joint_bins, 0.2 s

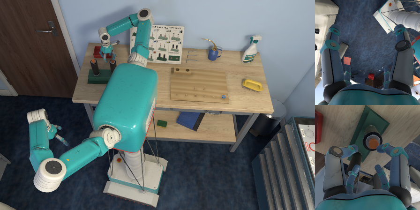R joints 43 106 -54 125 97 -72 -57, 315 -457 222, 0 0 -100, 0 100 0, 56, tips 0 -35 123, 34 0 123, 0 34 123, -35 0 123. L joints 149 91 -128 133 -57 80 -35, 290 308 392, 0 1 -100, 1 -100 -1, 126, tips 0 73 123, 73 0 123, 0 -73 123, -73 0 123. Torso joints 597. Base. Camera -327 734 1552, 12 -55 -83, -97 -26 3

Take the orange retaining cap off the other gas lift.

148 95 126 102 121 105 133 126 128 127 128 128 128 128 128 129 128 128 128 128 128 129 128 129 128 128 128 255 128 128 128 128 128 128 128 128 128 128 128 128 129 128 128 128
